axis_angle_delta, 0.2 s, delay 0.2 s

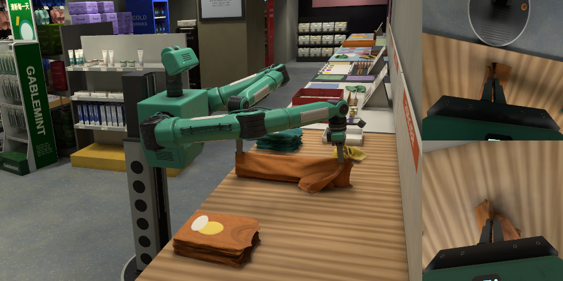R 765 -9 124, 13 -1 -99, 0 -100 1, 5. L 345 -3 125, 0 1 -100, 0 100 1, 4. Base. Camera 844 -1680 727, -34 89 -30, 94 34 -5

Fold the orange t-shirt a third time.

right position: 0.0 3.6 3.7; rotation: 0.87 -0.42 0.24 0.1; gripper: 0.6
left position: 0.0 3.6 3.6; rotation: 0.86 0.51 0.07 0.2; gripper: 0.6
base: 0.0 0.0 0.0
